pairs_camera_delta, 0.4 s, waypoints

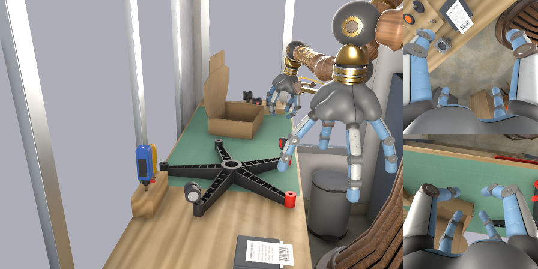R 357 -107 1703, -13 86 49, -75 24 -62, 72, tips 0 -46 179, 46 0 179, -1 46 179, -46 1 179. L 280 63 781, 2 92 39, 5 -39 92, 195, tips 0 110 179, 110 0 179, 0 -110 179, -110 0 179. Base. Camera 1491, -2 -92 -39

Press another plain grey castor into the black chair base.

R: position x=+10 y=-57 z=+134 rotation rx=+4.1 ry=-4.7 rz=-2.4 grip=-1 thumb thumb_x=+0 thumb_y=+0 thumb_z=+0 index index_x=+0 index_y=+0 index_z=-1 middle middle_x=+0 middle_y=+0 middle_z=+0 ring ring_x=+0 ring_y=+0 ring_z=+0 | L: position x=+0 y=+0 z=+0 rotation rx=-0.1 ry=+0.0 rz=+0.0 | base forward=+0 left=+0 turn_left=+0.0
